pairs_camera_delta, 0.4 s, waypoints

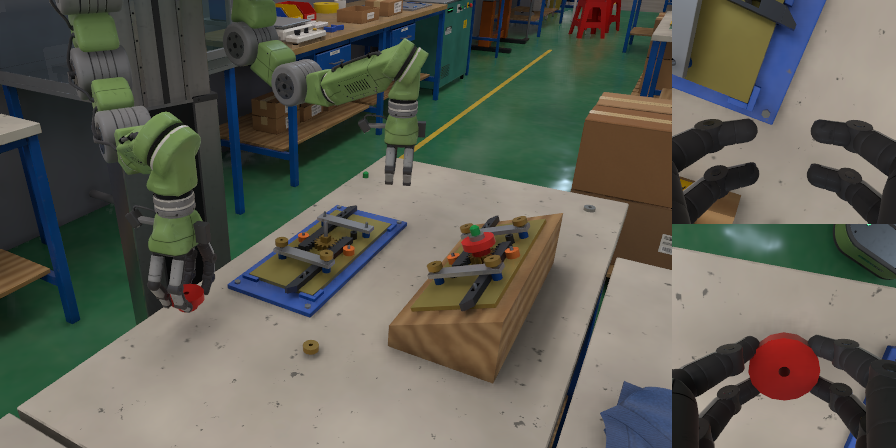R -243 113 962, 0 90 44, 33 -42 85, 36, tips 19 -26 146, 18 26 146, -18 27 146, -18 -26 146. L 136 -93 1285, 0 89 45, 15 -45 88, 36, tips 19 26 131, 18 -26 130, -18 -26 130, -18 26 131. Base. Camera 598, 0 -89 -45

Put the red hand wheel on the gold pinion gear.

R: position x=+103 y=-74 z=+84 rotation rx=+0.7 ry=-14.3 rz=-7.0 grip=-15 thumb thumb_x=+0 thumb_y=+12 thumb_z=-3 index index_x=+0 index_y=-18 index_z=-5 middle middle_x=+0 middle_y=-18 middle_z=-5 ring ring_x=+0 ring_y=+18 ring_z=-5 | L: position x=+0 y=+0 z=+0 rotation rx=-0.1 ry=+0.0 rz=+0.0 grip=-1 thumb thumb_x=+0 thumb_y=+0 thumb_z=+0 index index_x=+0 index_y=+0 index_z=+0 middle middle_x=+0 middle_y=+0 middle_z=+0 ring ring_x=+0 ring_y=+0 ring_z=+0 | base forward=+0 left=+0 turn_left=+0.0
